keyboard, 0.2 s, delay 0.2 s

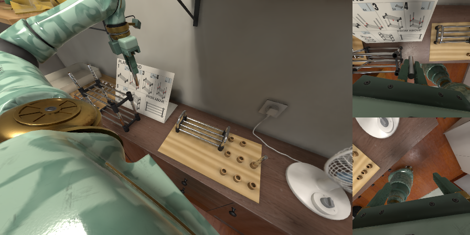R 433 328 -123, -1 100 0, 56 0 -83, 110. L -176 234 470, 7 100 6, 73 -1 -68, 15. Base. Head 46 49. Camera 1380, 0 75 66, 100 0 0

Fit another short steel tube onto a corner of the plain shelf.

L> a20 f14 w7 x15
